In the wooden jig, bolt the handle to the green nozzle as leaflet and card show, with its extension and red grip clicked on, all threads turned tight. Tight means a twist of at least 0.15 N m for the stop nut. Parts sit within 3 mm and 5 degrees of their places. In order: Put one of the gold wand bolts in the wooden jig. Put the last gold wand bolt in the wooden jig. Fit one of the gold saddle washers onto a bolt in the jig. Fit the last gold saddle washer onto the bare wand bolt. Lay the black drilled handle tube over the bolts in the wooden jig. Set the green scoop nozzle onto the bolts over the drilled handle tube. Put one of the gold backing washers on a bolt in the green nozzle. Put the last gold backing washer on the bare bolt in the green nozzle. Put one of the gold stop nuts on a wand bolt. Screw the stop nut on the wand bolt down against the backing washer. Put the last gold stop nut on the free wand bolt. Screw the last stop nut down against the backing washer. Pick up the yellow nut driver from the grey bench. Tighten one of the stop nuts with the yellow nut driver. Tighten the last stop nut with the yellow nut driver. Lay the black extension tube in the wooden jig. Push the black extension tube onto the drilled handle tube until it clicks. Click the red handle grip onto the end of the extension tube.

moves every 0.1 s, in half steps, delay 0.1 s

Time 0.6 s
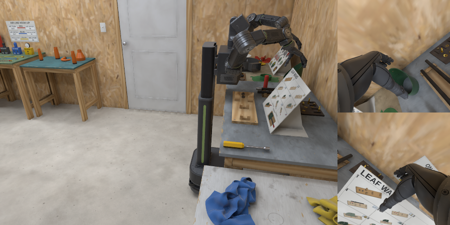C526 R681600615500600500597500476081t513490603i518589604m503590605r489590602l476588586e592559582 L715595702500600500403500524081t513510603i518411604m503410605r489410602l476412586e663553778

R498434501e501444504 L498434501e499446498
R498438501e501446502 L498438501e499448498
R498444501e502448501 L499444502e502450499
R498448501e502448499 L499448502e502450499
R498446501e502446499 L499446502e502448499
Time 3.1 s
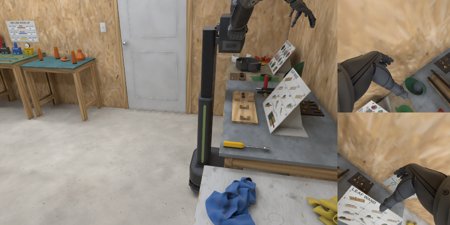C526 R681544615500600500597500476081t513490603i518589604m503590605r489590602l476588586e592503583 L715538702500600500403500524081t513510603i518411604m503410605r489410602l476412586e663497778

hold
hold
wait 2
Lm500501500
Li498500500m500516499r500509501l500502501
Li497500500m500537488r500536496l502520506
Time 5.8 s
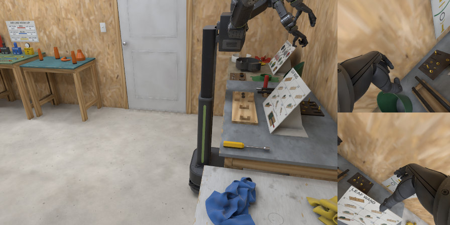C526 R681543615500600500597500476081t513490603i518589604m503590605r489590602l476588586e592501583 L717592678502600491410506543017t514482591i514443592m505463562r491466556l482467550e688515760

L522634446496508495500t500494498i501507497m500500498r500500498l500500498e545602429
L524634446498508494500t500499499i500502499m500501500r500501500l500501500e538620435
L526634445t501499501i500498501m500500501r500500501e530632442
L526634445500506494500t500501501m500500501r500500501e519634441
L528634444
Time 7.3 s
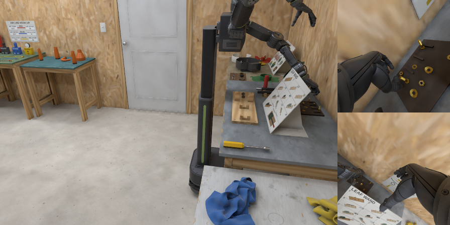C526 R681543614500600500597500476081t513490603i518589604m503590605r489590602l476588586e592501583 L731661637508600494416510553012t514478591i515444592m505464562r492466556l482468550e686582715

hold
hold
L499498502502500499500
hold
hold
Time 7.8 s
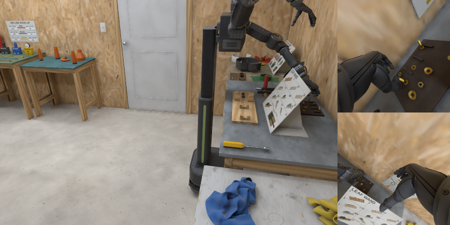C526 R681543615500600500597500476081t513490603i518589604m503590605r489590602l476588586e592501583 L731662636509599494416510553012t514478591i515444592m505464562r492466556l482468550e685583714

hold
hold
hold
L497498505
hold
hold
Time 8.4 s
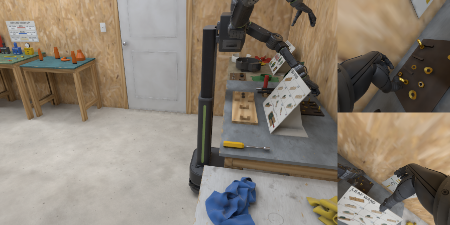C526 R681543615500600500597500476081t513490603i518589604m503590605r489590602l476588586e592501583 L731662636509599495416510553012t514478591i515444592m505464562r492466556l482468550e685583714

hold
L494508510e496516507
L494520514498498499500e489528511
L493530512e481538507
L496532509e476538496
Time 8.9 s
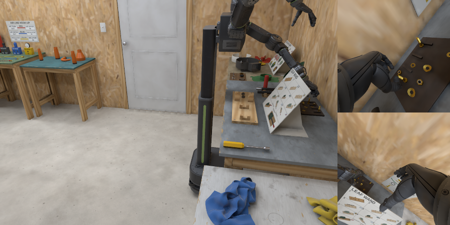C526 R681543614500600500597500476081t513490603i518589604m503590605r489590602l476588586e592501583 L730664638509599494415511552012t514478591i515444592m505464562r492466556l482468550e685585715

L497524505e479528493
hold
hold
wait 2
Lt500497500i500503500
Lt500495500i500505500
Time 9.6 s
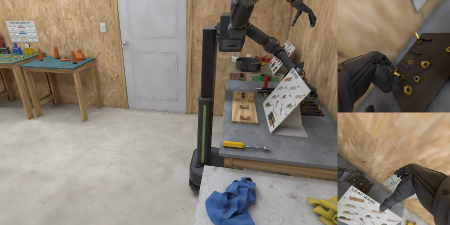C526 R681543615500600500597500476081t513490603i518589604m503590605r489590602l476588586e592501583 L730668638509599494415511552012t514478591i515444592m505464562r492466556l482468550e682590715

Li500505500
Li501506500
Lt501498500i501506500
Li501506500
Lt500498500i500506500
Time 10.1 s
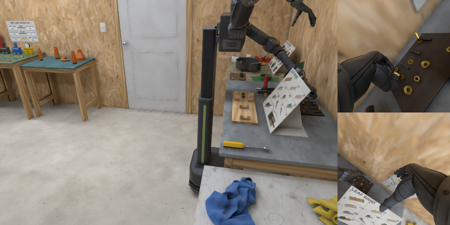C526 R681543614500600500597500476081t513490603i518589604m503590605r489590602l476588586e592501583 L730668638509599494415511552003t514473591i516452592m505464562r492466556l482468550e682590715

Lt500498500i501505499
Lt500501499i500501499
Lt501498498i501503497r500500499l501499499
Lt501494497i501505496m500500498r500500497l501500498
Lt501492497i501506497m500500497
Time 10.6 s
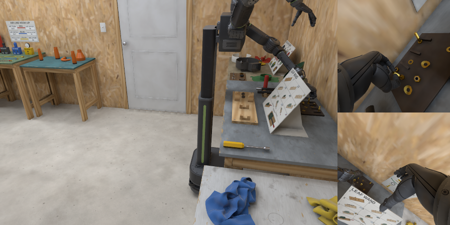C526 R681543614500600500597500476081t513490603i518589604m503590605r489590602l476588586e592501583 L730668638509599494415511552000t515473590i516455591m505464562r492466555l482467550e682590715

Ll501500498
Li501507497m500500497r500500498l501500498
Lt500493497r500500498
Lm500500497r500500498l500500498
Li501507496r500500498l500500498
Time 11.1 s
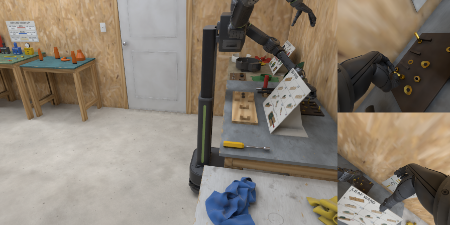C526 R681543614500600500597500476081t513490603i518589604m503590605r489590602l476588586e592501583 L730668638509599494415511552000t515471590i516456592m505464558r492467552l483467547e682590715

hold
Lt501493497m500500498r500500498l500500498
E492503
E468511
Lm500499498r500499499l500499499 E435522
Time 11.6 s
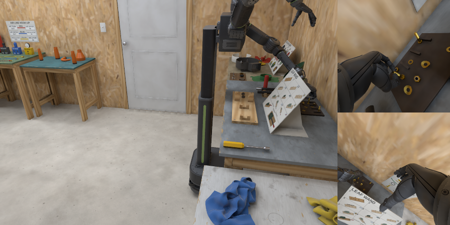C526 R681543614500600500597500476081t513490603i518589604m503590605r489590602l476588586e592501583 L730668638509599494415511552000t515471590i517456592m505463555r492467549l482467544e682590715

E404532
E388538
E391537
Lr500499499l500499499 E414529
hold
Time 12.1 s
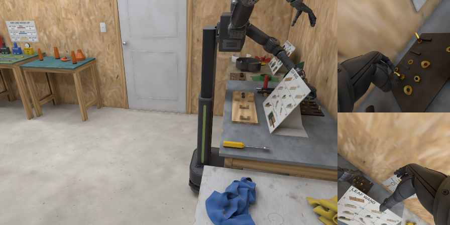C526 R681543614500600500597500476081t513490603i518589604m503590605r489590602l476588586e592501583 L730668638509599494415511552000t515471590i517456592m505462553r492466548l482466543e682590715

hold
hold
Lt502493497r499499499
hold
hold
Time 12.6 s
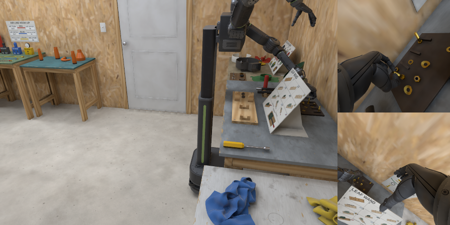C526 R681543615500600500597500476081t513490603i518589604m503590605r489590602l476588586e592501583 L730668638509599494415511552000t515471590i517456592m505462553r492465547l482465542e682590715

hold
L498482503e504500508
L501470506e508500519
L515476514494502501500e506508525
L523492525490504503500e502516534
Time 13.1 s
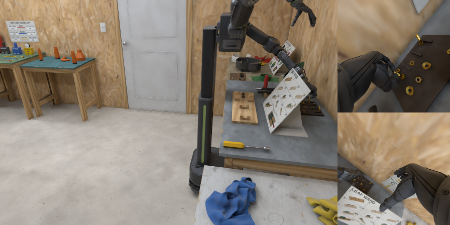C526 R681543614500600500597500476081t513490603i518589604m503590605r489590602l476588586e592501583 L730665638509599494415511552000t515471590i517456592m505462553r491464547l482465542e682590716

L493498542485508503500
L447488555479510504500
L408470561478510503500
L389458559478508503500e500520631
L383452551480508503500e494514614
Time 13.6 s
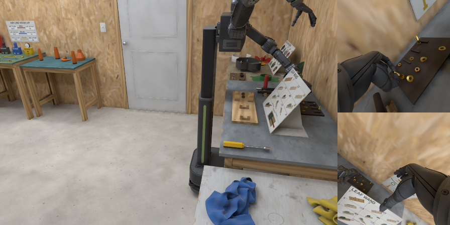C526 R681543615500600500597500476081t513490603i518589604m503590605r489590602l476588586e592501583 L723662647506598482418516555000t516471590i517456592m505463553r491464547l482465542e685595734

L381450547484508505500e489510597
L380454544488510503500e483510585
L378458545490510503500e477512576
L376462546493508502500e476512565
L373468547496506502500e473516555
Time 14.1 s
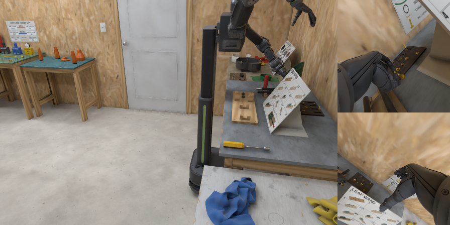C526 R681543614500600500597500476081t513490603i518589604m503590605r489590602l476588586e592501583 L698652657504596471421521558000t516471590i517456592m505463553r491464547l482465542e682598756

L373474547500506500500e470518545
L372482545503506500500e468522536
L372488545506506499500e464526528
L371496547508506499500e463530519
L371502547512506497500e460536510
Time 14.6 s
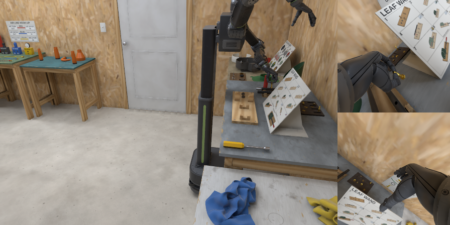C526 R681543615500600500597500476081t513490603i518589604m503590605r489590602l476588586e592501583 L672647666503596472424521561000t516471590i517456592m505463553r491464547l482465542e675602766

L371508547515504497500e446546504
L373510544517504498500e414562510
L377512542518502496500e350582528
L381518540521502496500e301582539
L386528541524502495500e287562538
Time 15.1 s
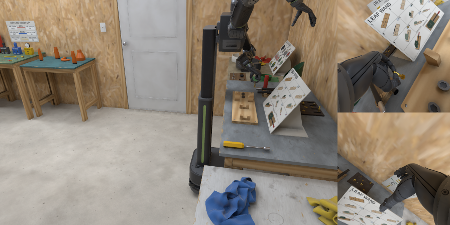C526 R681543615500600500597500476081t513490603i518589604m503590605r489590602l476588586e592501583 L646649676505598482426516565000t516471590i517456592m505462553r491464547l482465542e659613769

L412546533521500496500e324532532
L446558521e373510524
L477550510e428500515
Le466498509
L498510503
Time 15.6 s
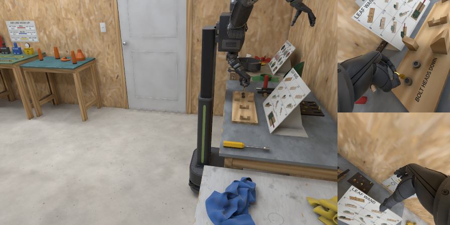C526 R681543615500600500597500476081t513490603i518589604m503590605r489590602l476588586e592501583 L632658681507599493427510567000t516471590i517456592m505462553r491464547l482465542e626621775

hold
hold
hold
hold
hold
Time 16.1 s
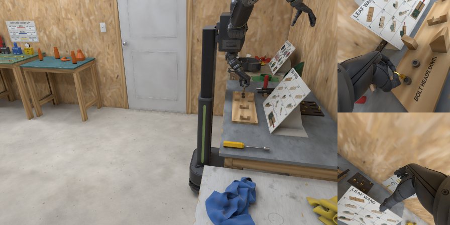C526 R681543615500600500597500476081t513490603i518589604m503590605r489590602l476588586e592501583 L632659682507599493426510567000t516471590i517456592m505463553r491464547l482465542e624621776

L500500500
hold
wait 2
L497500500501506498500
L496502502506518499500e501498506
L498506503507526500500e503496510
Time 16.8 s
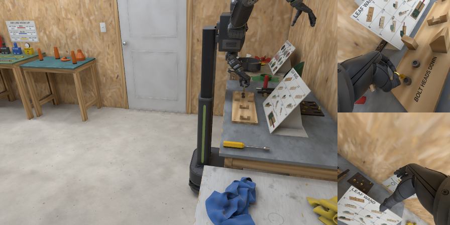C526 R681543615500600500597500476081t513490603i518589604m503590605r489590602l476588586e592501583 L632659681508599493427510568000t516471590i517456592m505462553r491464547l482465542e624621775

L498508503507524500500
L498508503504518501500
L498510503
L499510502
L499510502
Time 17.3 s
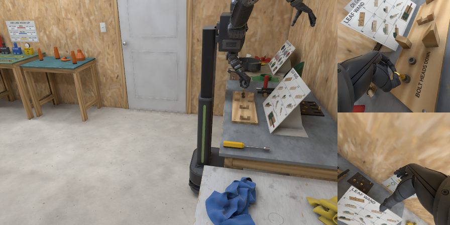C526 R681543615500600500597500476081t513490603i518589604m503590605r489590602l476588586e592501583 L631661682507600496438507578000t516471590i517456592m505462553r491464547l482465542e625620777

L499510502
L499508502
L499506502
L499506502
L499508502
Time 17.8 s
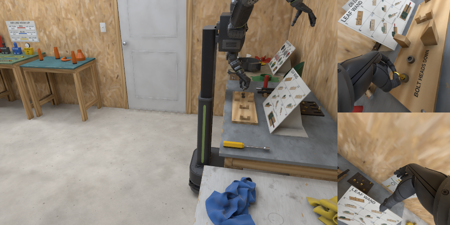C526 R681543615500600500597500476081t513490603i518589604m503590605r489590602l476588586e592501583 L631663682506600497438507578000t516471590i517456592m505462553r491464547l482465542e626620777

hold
hold
L499498502
hold
hold
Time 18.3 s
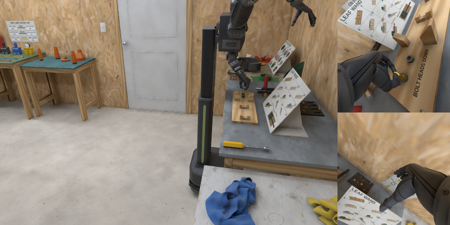C526 R681543615500600500597500476081t513490603i518589604m503590605r489590602l476588586e592501583 L631664682506600496438507578000t516471590i517456592m505462553r491464547l482465542e625620777

hold
L499500502
hold
Lt501495498i500504498
Lt500499500i500501500
Lt500501500i500499500
Lt500502500i500498500
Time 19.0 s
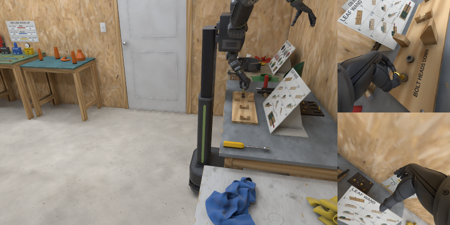C526 R681543615500600500597500476081t513490603i518589604m503590605r489590602l476588586e592501583 L631664682506600496438507578000t516472591i516455592m505462553r491464547l482465542e625620777

Lt500502500i500498500
Lt500503500i500497500
Lt499507500i499490499m500501503r500501502l500501502
Lt499505500m500501506r500501503l500501504
Lt499502500i498493500m500501506r500501506
Lt500499500i499498500m500500505r500500504l501501505
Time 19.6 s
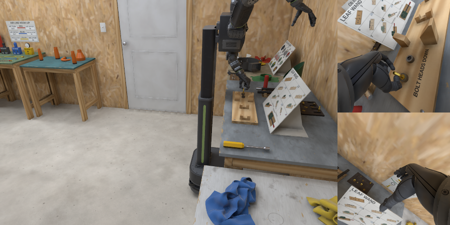C526 R681543615500600500597500476081t513490603i518589604m503590605r489590602l476588586e592501583 L631664682506600496438507578011t515478591i516446591m505463556r491465548l481466544e625620777

Lm500500504r500500502
Lt500499500r500500502l501501503
hold
Lr500500502l500500501
hold
Lr500500501
L499498502t499501500i499499500
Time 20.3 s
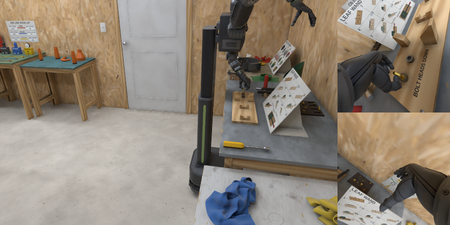C526 R681543615500600500597500476081t513490603i518589604m503590605r489590602l476588586e592501583 L631664682506600496438507578010t515477591i515444592m505464562r491465554l482467550e625620777

L503480502
L509460505t500501500r500501501
L540446508
L575448510500500497500
L610454511
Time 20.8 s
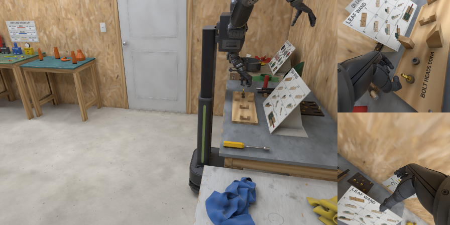C526 R681543615500600500597500476081t513490603i518589604m503590605r489590602l476588586e592501583 L635657682506600496438507578012t514478591i514443592m505464562r491466555l482467550e627620777

L630458511500500497500e588478510
L639460513e595472510
L640460514500500497500e594464512
L639456519500498497500
L639452523
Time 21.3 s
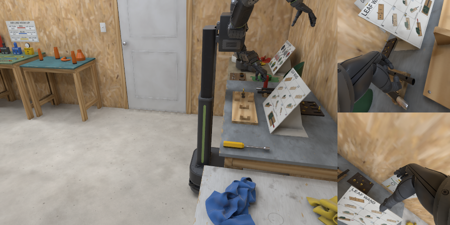C526 R681543615500600500597500476081t513490603i518589604m503590605r489590602l476588586e592501583 L664649684508600496438508578012t514478591i514443592m505464562r491466556l482467550e644615780

L632444531500496497500
L628436540500496497500
L621428550500496497500
L612422558498494499500
L601416565498494499500
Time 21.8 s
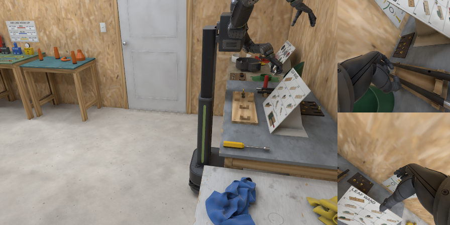C526 R681543615500600500597500476081t513490603i518589604m503590605r489590602l476588586e592501583 L692636692509600497436508577012t514478591i514443592m505464562r491466556l482467550e659604785

L591408572498494499500
L580404579498494499500
L571404588498494499500
L559406598498492499500
L547410607498492499500
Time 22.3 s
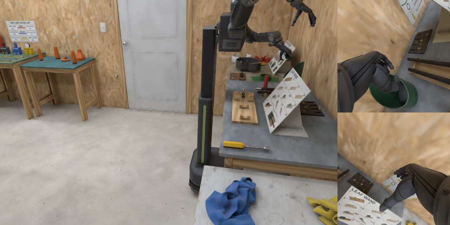C526 R681543615500600500597500476081t513490603i518589604m503590605r489590602l476588586e592501583 L711617708510599496433510574012t514478591i514443592m505464562r491466556l482467550e665587796

L532414616499492502500
L521422624499490502500
L506430630499490502500
L492440635497490500500
L478448637499490502500e392332543
